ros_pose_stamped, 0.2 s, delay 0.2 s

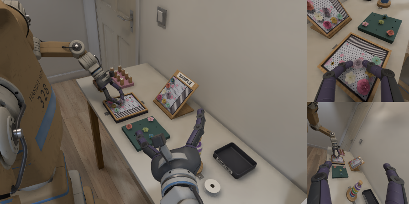R 350 -233 372, 35 93 -7, 86 -29 43, 126, tips 0 -74 146, 0 74 147. L 378 324 46, 48 -50 -72, -72 -69 0, 22, tips 0 19 146, 0 -19 146. Base. Camera 157 -562 718, 33 73 -60, 92 -38 5
right_pose: {position: {x: 0.3498, y: -0.2329, z: 0.3724}, orientation: {x: -0.494, y: -0.540, z: -0.632, w: 0.255}}
right_gripper: {position: 0.1261}
right_thumb: {thumb_x: 0.0000, thumb_y: -0.0744, thumb_z: 0.1461}
right_index: {index_x: 0.0000, index_y: 0.0736, index_z: 0.1467}
left_pose: {position: {x: 0.3779, y: 0.3236, z: 0.0462}, orientation: {x: 0.853, y: -0.365, z: 0.345, w: 0.145}}
left_gripper: {position: 0.0218}
left_thumb: {thumb_x: 0.0000, thumb_y: 0.0190, thumb_z: 0.1462}
left_index: {index_x: 0.0000, index_y: -0.0194, index_z: 0.1464}
base: {forward: 0.0000, left: 0.0000, turn_left: 0.000}

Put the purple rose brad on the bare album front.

right_pose: {position: {x: 0.3500, y: -0.2328, z: 0.3724}, orientation: {x: -0.494, y: -0.540, z: -0.632, w: 0.255}}
left_pose: {position: {x: 0.3790, y: 0.3230, z: 0.0440}, orientation: {x: 0.853, y: -0.365, z: 0.344, w: 0.144}}
left_gripper: {position: 0.0067}
left_thumb: {thumb_x: 0.0000, thumb_y: 0.0160, thumb_z: 0.1455}
left_index: {index_x: 0.0000, index_y: -0.0141, index_z: 0.1449}
base: {forward: 0.0002, left: -0.0001, turn_left: 0.000}
